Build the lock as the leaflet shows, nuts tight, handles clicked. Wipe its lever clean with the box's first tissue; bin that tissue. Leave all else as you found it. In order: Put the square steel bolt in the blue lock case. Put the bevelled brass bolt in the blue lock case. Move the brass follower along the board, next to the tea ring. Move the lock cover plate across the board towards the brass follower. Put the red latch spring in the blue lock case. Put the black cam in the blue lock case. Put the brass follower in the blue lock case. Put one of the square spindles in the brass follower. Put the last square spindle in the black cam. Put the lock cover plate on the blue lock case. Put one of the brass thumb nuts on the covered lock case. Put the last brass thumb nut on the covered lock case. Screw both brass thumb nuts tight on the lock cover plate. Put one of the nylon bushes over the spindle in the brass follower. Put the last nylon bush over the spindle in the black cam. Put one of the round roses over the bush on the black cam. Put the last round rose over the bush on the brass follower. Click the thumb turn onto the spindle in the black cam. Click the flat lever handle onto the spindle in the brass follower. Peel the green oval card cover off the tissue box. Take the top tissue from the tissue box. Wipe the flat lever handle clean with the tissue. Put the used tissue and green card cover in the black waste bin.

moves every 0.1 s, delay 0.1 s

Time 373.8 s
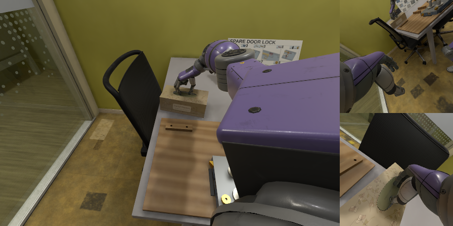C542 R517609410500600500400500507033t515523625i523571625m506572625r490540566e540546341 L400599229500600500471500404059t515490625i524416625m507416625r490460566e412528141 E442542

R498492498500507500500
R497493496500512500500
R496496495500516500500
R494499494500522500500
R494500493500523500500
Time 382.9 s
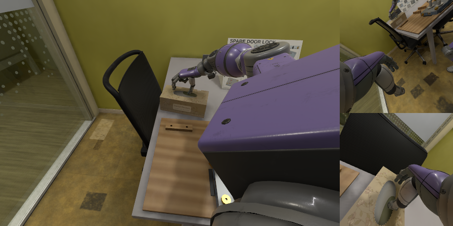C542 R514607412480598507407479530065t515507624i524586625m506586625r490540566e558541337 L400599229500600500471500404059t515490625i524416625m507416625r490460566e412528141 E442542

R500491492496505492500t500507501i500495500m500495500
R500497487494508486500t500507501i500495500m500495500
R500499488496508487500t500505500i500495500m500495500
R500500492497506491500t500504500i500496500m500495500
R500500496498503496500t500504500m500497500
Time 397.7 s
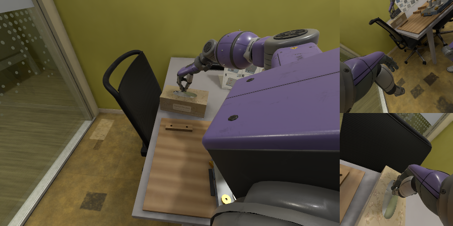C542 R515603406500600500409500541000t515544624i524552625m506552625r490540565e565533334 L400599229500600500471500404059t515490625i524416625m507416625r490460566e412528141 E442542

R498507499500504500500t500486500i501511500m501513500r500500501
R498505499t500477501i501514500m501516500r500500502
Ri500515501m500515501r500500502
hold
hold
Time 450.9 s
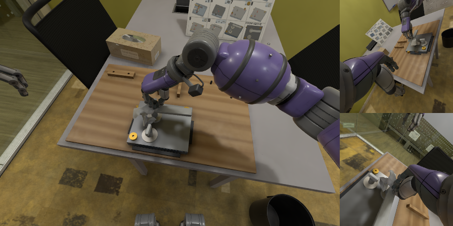C558 R487598318500600500401500513000t516544622i523556625m505553623r490543556e577563286 L401570302500600500424500435059t515490625i524416625m507416625r490460566e372531217 E500558

hold
hold
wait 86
R501497500
R501490500
R500478500
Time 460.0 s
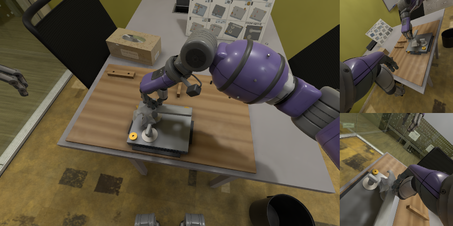C558 R487597317500600500401500513000t516545622i523556625m505553623r490543556e576563286 L401570302500600500424500435059t515490625i524416625m507416625r490460566e372531217 E500558

R499470500e500483509
R499466501
R501467500
R504467500500502500500
R510468501500504500500
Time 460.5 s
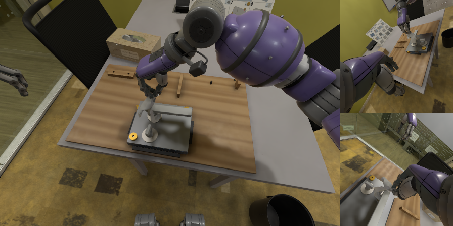C558 R487582317500600500401500513000t516544622i523556625m505553623r490543556e576555290 L401570302500600500424500435059t515490625i524416625m507416625r490460566e372531217 E500558

R522474501500508500500
R534478501500514500500
R544483501500518500500
R550487502500520500500
R554489503499522500500
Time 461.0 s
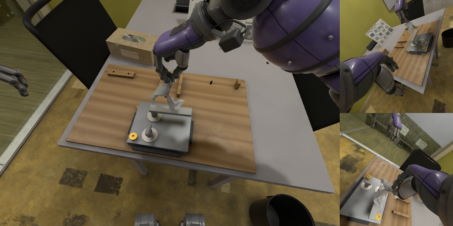C558 R501568318500600501406500533000t516545622i523556625m505553623r490543556e588549286 L401570302500600500424500435059t515490625i524416625m507416625r490460566e372531217 E500558

R554489503499522500500
R553488502500522499500e537484467
R553489502500522499500
R554488503500522500500
R553489502499521500500
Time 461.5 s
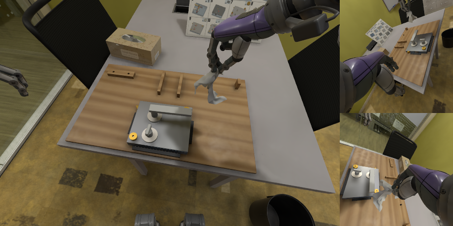C558 R531561319500600500428500569000t516545622i523556625m505552623r490543556e609542269 L401570302500600500424500435059t515490625i524416625m507416625r490460566e372531217 E500558

R548490502499519499500
R541491502500517499500
R528494502500512499500
R517496501500507500500
R508499501500503500500
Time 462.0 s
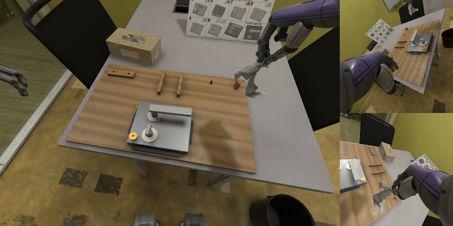C558 R555556321500600500455500589000t516545622i523556625m505552623r490543556e618534253 L401570302500600500424500435059t515490625i524416625m507416625r490460566e372531217 E500558

R502500500
hold
hold
hold
hold
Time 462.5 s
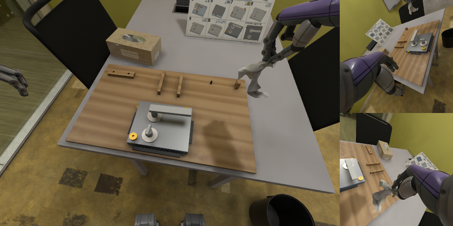C558 R557556321500600500457500590000t516545622i523556625m505552623r490543556e619534251 L401570302500600500424500435059t515490625i524416625m507416625r490460566e372531217 E500558

hold
hold
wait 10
B500499500
B499496499
B498492497
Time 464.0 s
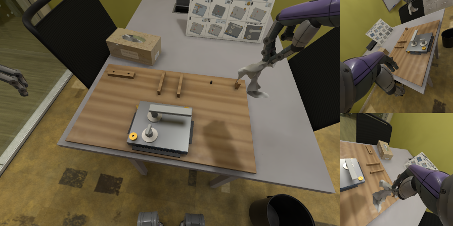C558 R557556321500600500457500590000t516545622i523556625m505552623r490543556e619534251 L401570302500600500424500435059t515490625i524416625m507416625r490460566e372531217 E500558

B496488496
B495484495
B494480493
B493477492
B492474491
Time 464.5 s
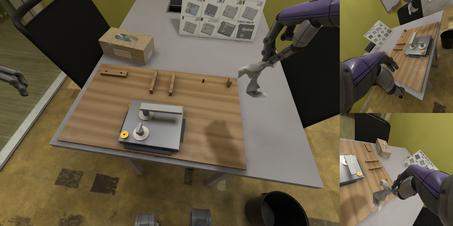C558 R557556321500600500457500590000t516545622i523556625m505552623r490543556e619534251 L401570302500600500424500435059t515490625i524416625m507416625r490460566e372531217 E500558

B491471490
B490468489
B489467489
B489465488
B489464488
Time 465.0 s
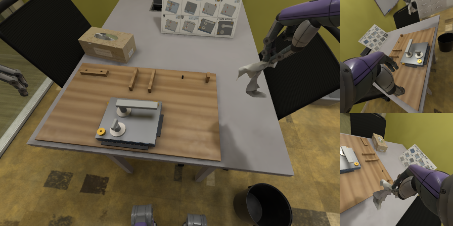C558 R557556321500600500457500590000t516545622i523556625m505552623r490543556e619534251 L401570302500600500424500435059t515490625i524416625m507416625r490460566e372531217 E500558

B489463488
B488463487
B488464487
B489465488
B489465488
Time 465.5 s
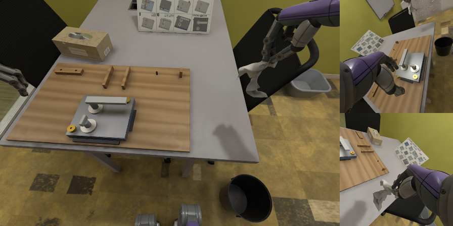C558 R557556321500600500457500590000t516545622i523556625m505552623r490543556e619534251 L401569302500600500424500435059t515490625i524416625m507416625r490460566e372531217 E500558

B489466488
B490468489
B491471491
B492474491
B493477492
